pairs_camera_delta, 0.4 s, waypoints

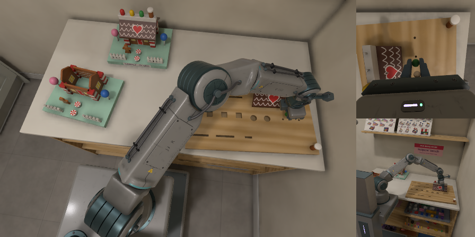R 453 -22 757, 34 33 88, -3 94 -34, 20. Base. Camera 797, 0 -34 -94

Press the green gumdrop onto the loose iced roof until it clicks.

position x=-4 y=-87 z=-1 rotation rx=+0.2 ry=-2.7 rz=-8.5 grip=-19 | base forward=+0 left=+0 turn_left=+0.0
